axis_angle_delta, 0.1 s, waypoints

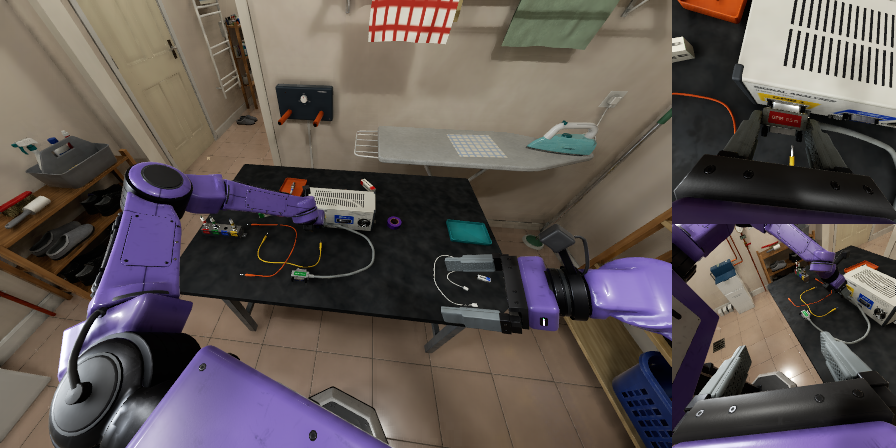R 368 -78 1147, -5 86 -50, 100 1 -9, 94. L 624 339 871, 50 16 -85, 30 -96 0, 59. Camera 128 34 1502, 61 27 -74, 40 -92 0

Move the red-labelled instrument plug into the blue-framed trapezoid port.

right position: -0.5 -0.1 0.1; rotation: 0.32 -0.94 0.07 0.3
left position: -1.7 -2.3 0.0; rotation: -0.18 -0.95 -0.24 0.7; gripper: 4.9
